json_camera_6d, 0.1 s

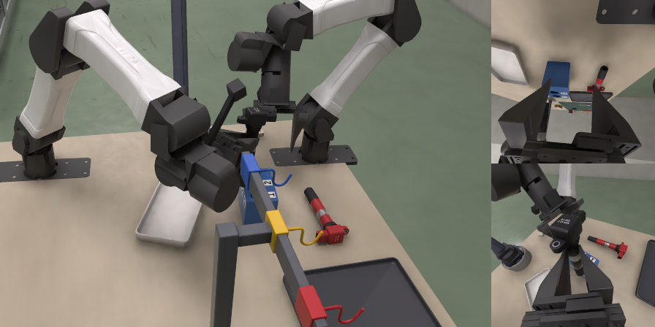R 6 -42 894, 53 -3 85, 79 39 -48, 21. L 55 -35 1058, -3 100 6, 100 3 1, 75. Camera 685, 7 -80 -59
{"right": {"position": [0.006, -0.042, 0.894], "rotation": [0.312, -0.921, -0.233, 0.789, 0.388, -0.477], "gripper": 0.021}, "left": {"position": [0.055, -0.035, 1.058], "rotation": [-0.008, -0.065, 0.998, 1.000, 0.025, 0.010], "gripper": 0.075}}

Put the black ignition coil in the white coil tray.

{"right": {"position": [-0.015, -0.039, 0.909], "rotation": [0.329, -0.938, -0.107, 0.796, 0.337, -0.503], "gripper": 0.011}, "left": {"position": [0.082, -0.026, 1.031], "rotation": [-0.103, -0.131, 0.986, 0.994, -0.049, 0.097], "gripper": 0.075}}
